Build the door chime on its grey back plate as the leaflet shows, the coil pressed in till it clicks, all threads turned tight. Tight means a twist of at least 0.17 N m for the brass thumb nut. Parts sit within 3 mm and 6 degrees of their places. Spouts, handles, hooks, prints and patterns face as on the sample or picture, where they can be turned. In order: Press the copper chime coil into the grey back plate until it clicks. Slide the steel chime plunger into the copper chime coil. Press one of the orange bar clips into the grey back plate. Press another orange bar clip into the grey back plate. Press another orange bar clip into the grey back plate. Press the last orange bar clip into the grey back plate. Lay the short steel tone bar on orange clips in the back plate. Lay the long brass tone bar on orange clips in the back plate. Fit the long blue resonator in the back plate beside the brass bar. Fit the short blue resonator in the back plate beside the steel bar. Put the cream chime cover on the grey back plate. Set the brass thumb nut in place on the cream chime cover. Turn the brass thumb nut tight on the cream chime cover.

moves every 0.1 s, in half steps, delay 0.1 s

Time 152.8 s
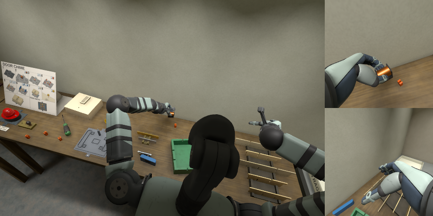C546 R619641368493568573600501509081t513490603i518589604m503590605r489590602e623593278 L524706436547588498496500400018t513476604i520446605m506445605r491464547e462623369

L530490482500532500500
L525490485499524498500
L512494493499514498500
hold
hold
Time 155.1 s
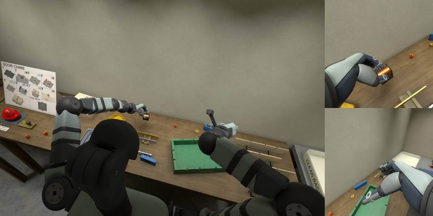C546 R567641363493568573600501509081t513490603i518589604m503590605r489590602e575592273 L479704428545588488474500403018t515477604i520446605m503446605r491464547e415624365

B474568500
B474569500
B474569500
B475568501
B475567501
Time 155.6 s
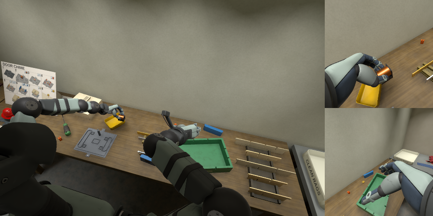C546 R524640359493568573600501509081t513490603i518589604m503590605r489590602e529593269 L436704424546588488474500403018t514477604i520446605m503446605r491464547e369624360

B476566500
B477563500
B477560500
Lt500471488 B479556500
B481552500
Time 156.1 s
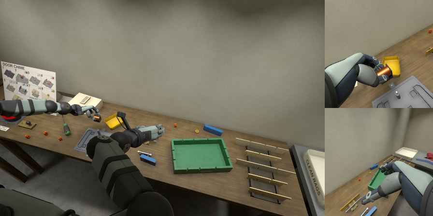C546 R492641356493568573600501509081t513490603i518589604m503590605r489590602e500592266 L404704421546588488474500403018t513477604i520446605m503446605r491464547e340624358

B483547500
Lm501516492 B484542500
B486536500
B488530500
B491524500
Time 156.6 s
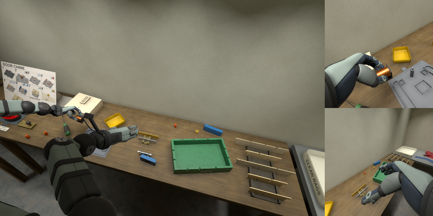C546 R467640354493568573600501509081t513490603i518589604m503590605r489590602e474593264 L379704418546588488474500403018t510477604i520447605m505445605r491464547e314624355

Lt505471488 B494517500
B496510500
hold
hold
hold
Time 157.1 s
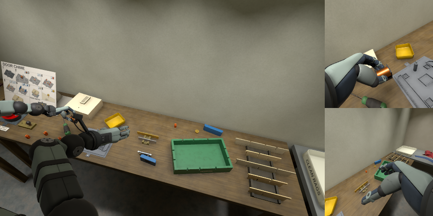C546 R461641353493568573600501509081t513490603i518589604m503590605r489590602e466593263 L372704418546588488474500403018t511477604i520447605m505445605r491464547e305624354

hold
hold
hold
Lt505471487i497513495
Ri501500500r500491501
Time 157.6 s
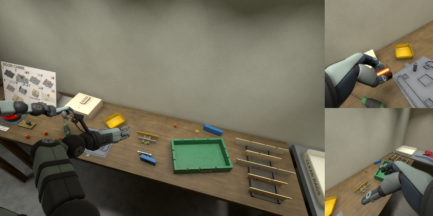C546 R461641353493568573600501509081t513490603i518589604m503590605r489590602e466592263 L373704418546588488474500403018t511477604i520447605m505445605r491464547e305624354

Rm501500500r500464495
Ri502500500m502500500r502446473
Rr502455456
Rr502478462
Rr501495479
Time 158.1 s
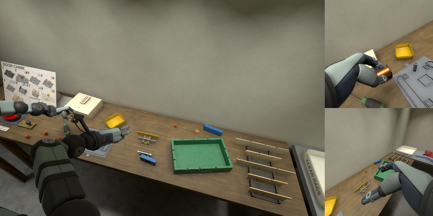C546 R461641353493568573600501509081t513490603i520589604m505590605r491534571e466593263 L373704418546588488474500403018t512477604i519447605m505445605r491464547e305624354

Rr500499493
Ri500499501r500500495
R504512501495494497500t500503501i500494501m500496500
R514534507486486493500t500507501i500490501m500493500
R522552511479480491500t500510501i500489500m500490500
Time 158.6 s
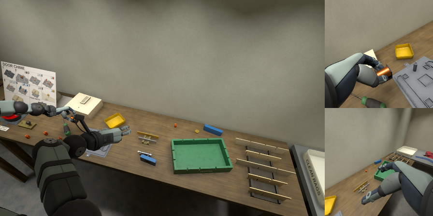C546 R462644354491571569599499514080t513492604i520583606m505586605r491534556e468594264 L373704417546588488474500403018t512477604i519447605m505445605r491464547e305624354

R526560512477476492500t500511500m500489500
R526560514475474490500t500511500i500494499m500489500
R526560512475474490500t500511500i500493500m500488500
R524560512475474490500t500511500i500490500m500488500
R522562513476474488500t500506500i500497500m500498500
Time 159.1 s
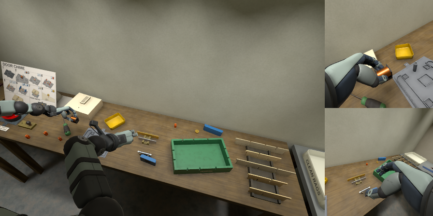C546 R468659357484585550594497535052t513507605i520572605m505571605r491534556e475601266 L373704418545588488474500403018t512477604i519447605m505445605r491464547e305624354

R523560515476474488500t501519497i500491499m500493498r500500498
R523558515476474488500t500501500i500499500m500498500r501500500
R522558513477474485500t500501500i500496500m500496500
R522556513477474483500t500510498i500493499m500493499r500501500
R522554513479474483500t500499500i500499500m500499500r500500501e504520538
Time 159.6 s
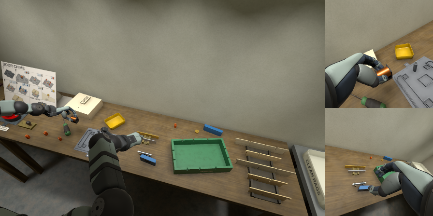C546 R476678360487596523581497559034t513517604i520563605m505563605r492534555e479608275 L373704418545588488474500403018t512477604i519447605m505445605r491464547e305624354

R520552513481474482500
R520550513480474480500
R520548513482474478500
R520548513484474479500
R520548511484474479500
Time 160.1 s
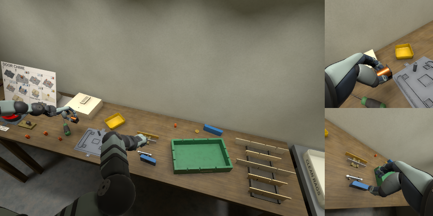C546 R482690364500600505566496575035t513516604i520564605m505564605r492534556e478611282 L373704418545588488474500403018t512477604i519447605m505445605r491464547e305624354

R520546511484474477500
R520544511484474477500
R518550512484476477500
R518556512486476479500
R515562508489480482500
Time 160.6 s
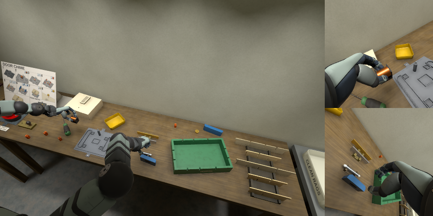C546 R488704367520598492545498589036t513516604i520564605m505564605r492534556e476615293 L373704418545588488474500403018t512477604i519447605m505445605r491464547e305624354

R512562505493486488500
R504556501496492493500e500538529
R502546499
R499530498500498500500 Lt505470488i499513496
hold
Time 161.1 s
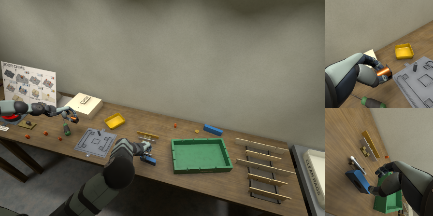C546 R491719368529595489536500593036t513516604i520564605m505564605r492534556e475624301 L373704418545588488474500403018t513477604i519447605m505445605r491464547e305624354

hold
hold
hold
hold
hold
R499496496 Lt501471488i498514495
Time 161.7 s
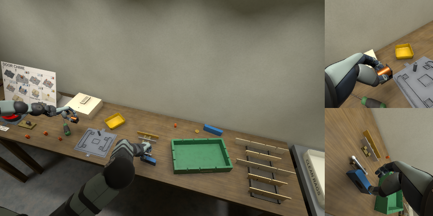C546 R491719368529595489536500593036t513516604i520564605m505564605r492534556e475624301 L373704418546588488474500403018t515477604i519446605m505445605r491464547e305624354

hold
hold
hold
hold
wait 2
R502516493t500501500i500499500r500500499
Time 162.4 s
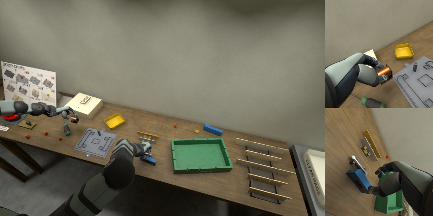C546 R491719368529595489536500593036t513516604i520564605m505564605r492534556e475624301 L373704418545588488474500403018t514477604i519446605m505445605r491464547e305624354

R506534492t500507500i500497500m500497500r500500498
R506540492t500502500i500499500m500499500r500500499
R505534495t500507499i500496499m500496499r500500499
R501528496500502500500t500500501i500498500m500498500r500500501 Lt500471488i499514495
R499522496t500503500i500496500m500496500
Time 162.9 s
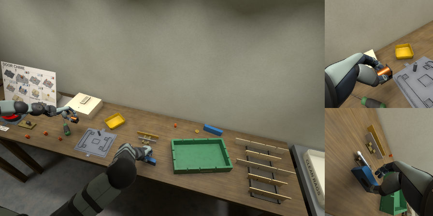C546 R492727367529595489536500593028t513520604i520561605m505561604r492534555e476628303 L373704418545588488474500403018t514477604i519446605m505445605r491464547e305624354

R498512499t500502501i500497501m500497501
Rt500504500i500496500m500496500
Rt500504500i500496500m500496500
Rt500504500i500495500m500495500
Rt500499500
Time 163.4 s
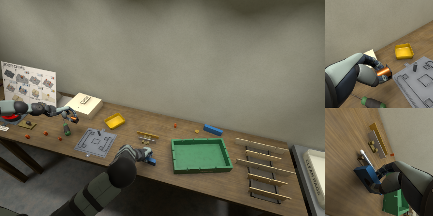C546 R492730367529595489537500593020t513524605i520556605m505556605r492534555e476630304 L373704418545588488474500403018t512477604i519446605m505445605r491464547e305624354

Rt500504499i500499500m500499500
Rt501514496i499496498m500496498r500500498
R499498496t502523492i499492497m500493496
R500490492t502522492i499490497m500491496r500500497 Lt503471487
R502484483t502521492i499488496m499489495
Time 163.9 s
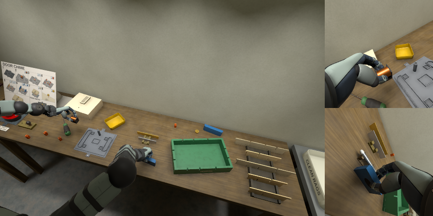C546 R492730367529595489537500593016t513526604i520555605m505555605r492534554e476630304 L373704418546588488474500403018t512477604i519447605m505445605r491464547e305624354

R504486470r500500498
R506494461r500500498
R505500465r500500498
R505504474
R502508485i498489497m500490496r500500498
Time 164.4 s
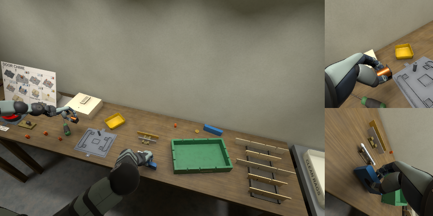C546 R493728360528595489537500593016t513526604i520555605m505555605r492534551e479627298 L373704417546588488474500403018t512477604i519446605m505445605r491464547e305624354

R500510494
hold
Rr500501498
hold
Lt504471488
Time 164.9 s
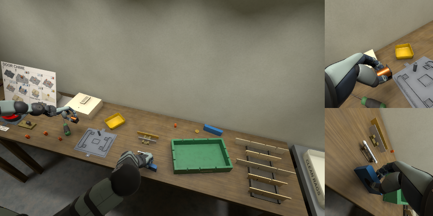C546 R494730359528595489537500593016t513526604i519555605m505555605r492534548e480628298 L373704418545588488474500403018t512477604i519446605m505445605r491464547e305624354

hold
Rr499501499
Rt501516494i499491497m500492497
Rt500505498i500497499m500497499r500501500
Rt500499500i500501500m500501500r501499501
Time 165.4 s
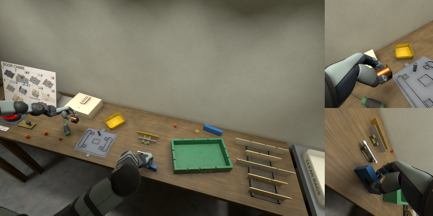C546 R494730359528595489537500593016t513526604i519555605m505555605r491535547e480628298 L373704418545588488474500403018t513477604i519446605m505445605r491464547e305624354

hold
Ri500501500m500501500
Rt501500500i500501500m500501500
Rt500498500i500503500m500503500
Rt500494500i500505500m500505500r500500502
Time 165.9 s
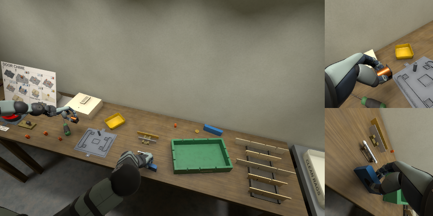C546 R494730359528595489537500593021t513524604i520557605m505557605r492534548e480628298 L373704418545588488474500403018t513477604i519446605m505445605r491464547e305624354

Rr499499504
Ri500502500m500502500r499499505
Rr500499505
Rr500500504
hold
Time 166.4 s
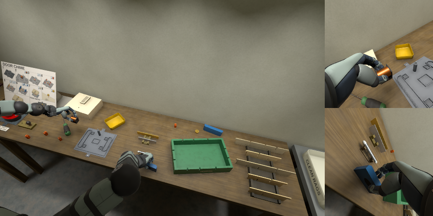C546 R494730359528595489537500593030t513518604i520561605m505561605r492533553e480628298 L373704418545588488474500403018t513477604i519446605m505445605r491464547e305624354

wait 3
R499496498
R499486498
R499474496t500501500i500498500m500499500
R497456497t500503500e502480485
R498438499t500510498i500495499m500496499r500501499e502472477
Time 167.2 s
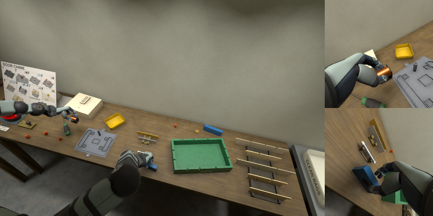C546 R494727358528595489537500593030t513518604i520561605m505561605r492533555e480627297 L373704418545588488474500403018t513477604i519446605m505445605r491464547e305624354

R496426501501498502500t500501500i500499500m500499500r500500501
R493424504501498504500
R489446511504496507500r500500501
R486474516506494513500
R483492521505492517500
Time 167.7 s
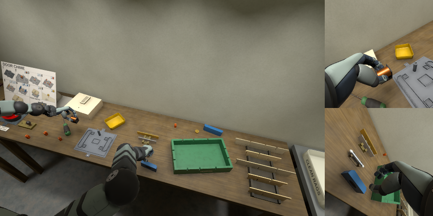C546 R492711360526596491535500594025t513521604i520558605m505559605r492534556e480618289 L373704417546588488474500403018t513477604i519446605m505445605r491464547e305624354

R480496524507492519500
R478496525507492519500
R479498522505492519500
R481500522505492517500
R482506519506494515500
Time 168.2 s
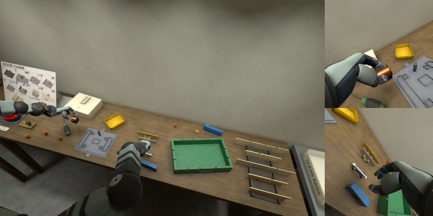C546 R487710367509600497528500596026t513520604i520558605m505559605r492534556e482621287 L373704418545588488474500403018t513477604i519446605m505445605r491464547e305624354

R485526514505496511500
R490544509502498508500
R495548503501498504500
R498540499
R497522497
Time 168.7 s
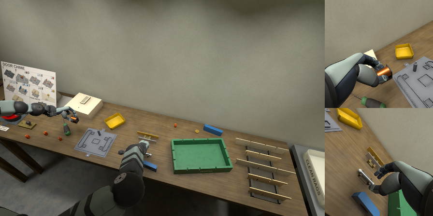C546 R484718371500600500525500597026t513520604i520558605m505559605r492534556e483627291 L373704418545588488474500403018t513477604i519446605m505445605r491464547e305624354

hold
hold
hold
hold
hold
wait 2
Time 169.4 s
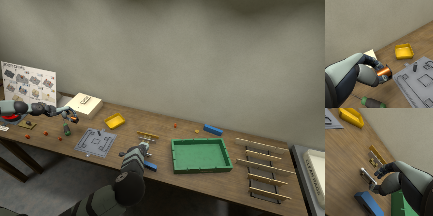C546 R484721371500600500524500597026t513520604i520558605m505559605r492534556e483628292 L373704418545588488474500403018t513477604i519446605m505445605r491464547e305624354

R503512510t500501500i500499500
R504528524t500507499i500497499m500497499r500500499
R506538531t500501500i500499500m500499500
R506538531r500499500
R506534521r500500501
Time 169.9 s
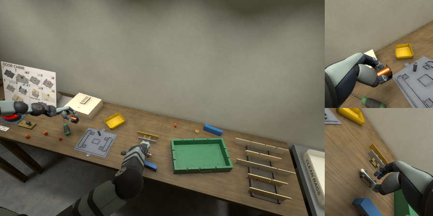C546 R485727376500600500524500597022t513523604i520557605m505558605r492534555e481632297 L373704418545588488474500403018t513477604i519446605m505445605r491464547e305624354

R501530512t500500501i500499500m500499500
R501528502t500504500i500495500m500496500
R499524498t500505500
R499514498t500505500i500495500m500496500
Rt500504500i500495500m500496500r500500499
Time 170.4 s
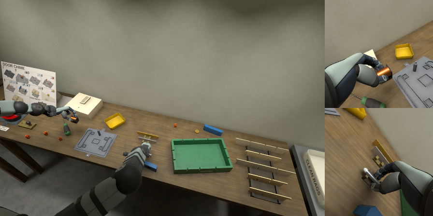C546 R486735379500600500524500597016t513525604i520553605m505555605r492534556e479638302 L373704417545588488474500403018t513477604i519446605m505445605r491464547e305624354

Rt500504500i500495500m500496500
Rt500505500i500495500m500496500
Ri500500499m500496501
Rt500501500i500498499m500499500
Rt500506497i499494498m500498498
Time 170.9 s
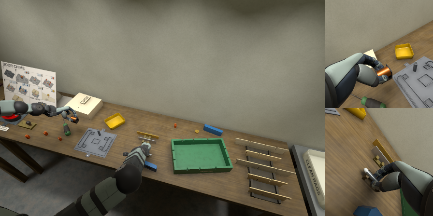C546 R486735379501600500524500597009t513529605i520551606m505550606r492534555e479639303 L373704418545588488474500403018t513477604i519446605m505445605r491464547e305624354

Rt501512495i498491497m500495496r500500498
Rt501517493i498489496m500492496
Rt501516494r500500497
hold
Rt502515495r500500498
R499494496r500500498 L503500495
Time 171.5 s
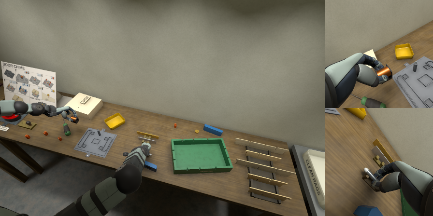C546 R486735379501600500524500597006t513531604i520549605m506550604r492534552e479639302 L373704418545588488474500403018t513477604i519446605m505445605r491464547e305624354

R499480496r500500498 L521508484499500498500
R499462498 L542516472497500497500
R498442501i498490497r500500498e504474484 L564522460495498497500
R498428499 L575524455495498495500
R488410503 L575520455495498495500
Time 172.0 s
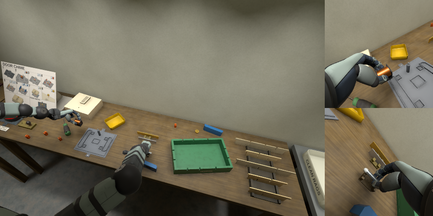C546 R486729379501600500524500597006t513530604i520549605m506550604r492534550e480635300 L381707413547587487475499403018t513477604i519446605m505445605r491464547e310625355

R472404510r500501498 L562512461495498497500
R438428525 L540504473
R409462539 L523500484498500499500
R395484547 L523502484497500497500
R391490550498502501500r500501499 L530510482
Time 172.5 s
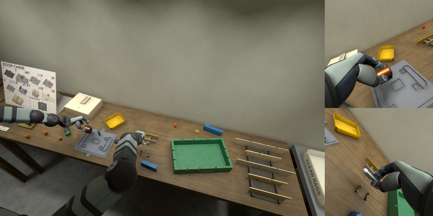C546 R475710384500600501525499597006t513530604i520549606m506550604r492535547e475623301 L396711404549586484476496403018t513477604i519446605m505445605r491464547e319626356

R395488547 L532522479498500499500
R396482544 L528532480498498499500
R401478541e438504548 L515542486499498498500
R408476537 L504546493
R429482529 L498542499
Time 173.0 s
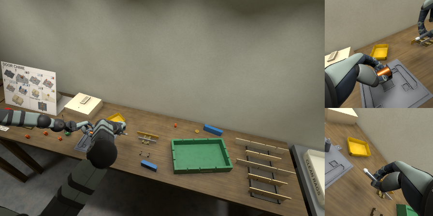C546 R448707397500600500526500597006t513530604i520549606m506550604r492536546e458622316 L403718400550585483476494403018t513477604i519446605m505445605r491464547e325631357

R451488519 L498532499
R475492509 L499518498
hold
hold
hold
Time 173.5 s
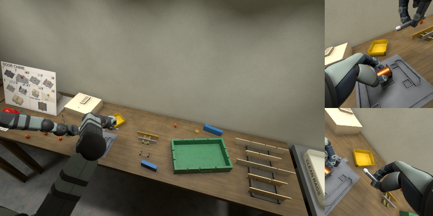C546 R436704402500600500526500597006t513530604i520549606m506550604r492536546e450622320 L403725401551584483476494403018t513477604i519446605m505445605r491464547e327637359

hold
hold
hold
hold
hold
L497508497499502496500
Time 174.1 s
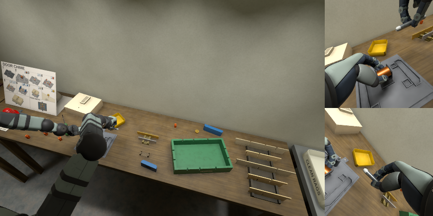C546 R437704402500600500526500597006t513530604i520549606m506550604r492536546e450622320 L403725401551585483476494403018t513477604i519446605m505445605r491464547e327637359

L495520497497504495500
R498498499 L493524498497504495500
L494520500498502494500
L498516499
L499512498
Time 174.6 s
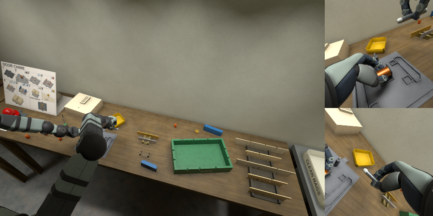C546 R436704402500600500526500597006t513530604i520549606m506550604r492536546e450622320 L403730400554582480474493404018t513477604i519446605m505445605r491464547e326642360

hold
hold
Li499513495m499515493
hold
hold
L499508496t504463481i498517493m500519491
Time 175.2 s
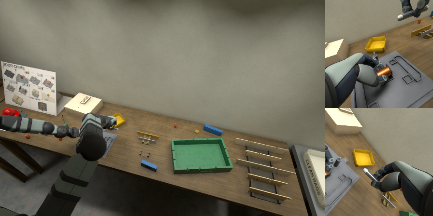C546 R436704402500600500526500597006t513530604i520549606m506550604r492536546e450622320 L403731400554582480474494404018t513477604i520447605m504446605r491464547e326643360

L499514496t504461479
L499518496i497518493
Rt503516494 L499524496499500502500i496517493
hold
Lt505460478i496518492m504518491
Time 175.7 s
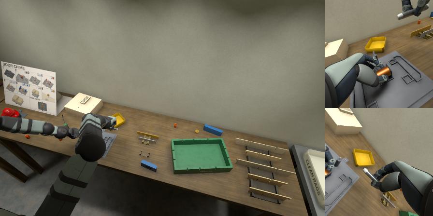C546 R436703402500600500525500597006t513530604i520549606m506550604r492536546e450622321 L403732400555581480473495404018t513477604i520447605m500447604r491464547e326645360

hold
L497522497
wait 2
L497514497
L497506497
L499500496
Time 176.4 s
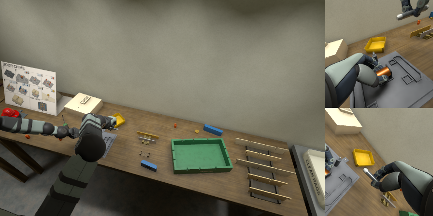C546 R436704402500600500526500597006t513530604i520549606m506549604r492536546e450622321 L403732400554581480473494404018t513477604i517447604m500447604r491464547e326645360

L499494496
L499494496
hold
hold
Lt507461479m504520490
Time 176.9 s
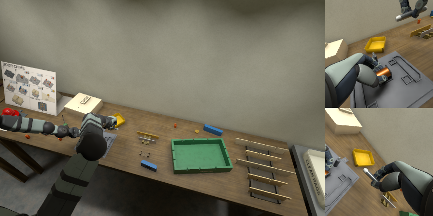C546 R437704402500600500526500597006t513530604i520549606m506549604r492536546e450622320 L403731400553582479473493404018t511477604i516447604m500446605r491464547e326643360

hold
hold
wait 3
Lt507461479m499521489
hold
hold
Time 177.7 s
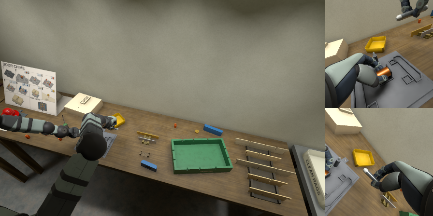C546 R436704402500600500526500597006t513530604i520549606m506549604r492536546e450622320 L403731400553582480474493404018t513477604i517447604m506446605r491464547e326643360

L501496498t503478492i500509497m498512495
Lt499500500i499500500m498500500
Lt499500500i499499500
Lt499500500i499499500m500499500
L501498496t500500499i500499500m500499500
Li500499500m500499500
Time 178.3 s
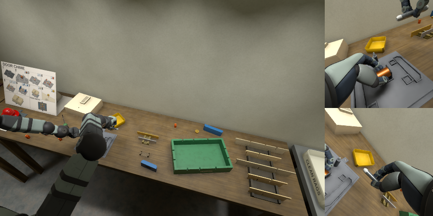C546 R436704402500600500526500597006t513530604i520549606m506549604r492536546e450622320 L403731400554582480474493404022t512480605i516445605m505445606r491464547e326643360

Lt501504499i500495500m500495499
Lt501507500i501490500m500492499r500501504
L498490499t501505500i502491500
L498478499i503495500m500497500r500501504
L498460499t500499500i502500500r500501504
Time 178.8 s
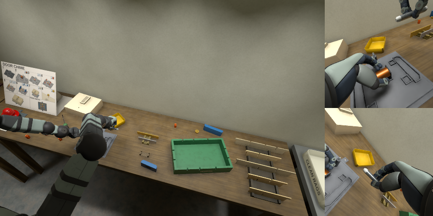C546 R437704402500600500526500597006t513530604i520549606m506549604r492536546e450622320 L403731400554582480474493404035t512485604i517437605m505437605r492464550e326642360

L499446498t500499501r500501504
L499434498r500501504
L499428498
L499438498i501501500e486468493
L499456496e488480495
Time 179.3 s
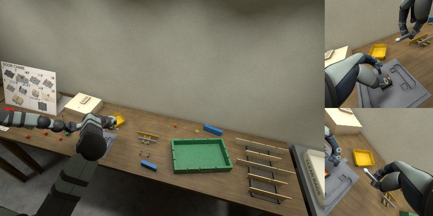C546 R436704402500600500526500597006t513530604i520549606m506549604r492536546e450622320 L403716400554582480474493404035t512484605i519437605m505437605r492466555e324632358

L498478499
hold
L499498498
hold
hold
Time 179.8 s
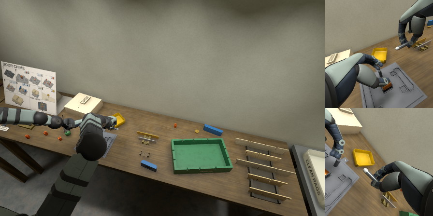C546 R436704402500600500526500597006t513530604i520549606m506549604r492536546e450622320 L403711400554582480474493404034t512484605i520437605m505437605r492466555e322628357

Lt500503500i499496501m500504499
Lt500511501i497487502m499516489
Lt500520500i496479500m499523475
Lt500523498i495478498m500522463
Li495485497
hold
